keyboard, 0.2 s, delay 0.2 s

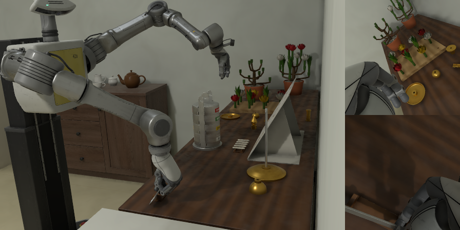R -75 500 998, -48 81 35, 72 59 -36, 0, tips 18 44 134, 20 58 135, 7 47 70, -12 40 67. L 238 251 1682, 0 100 0, -39 0 -92, 39, tips 14 -23 134, 25 -79 135, 7 -79 135, -11 -80 131. Base. Camera 531, -2 25 97, 100 7 0

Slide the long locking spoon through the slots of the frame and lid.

R> k1 e2 j1 L> x1
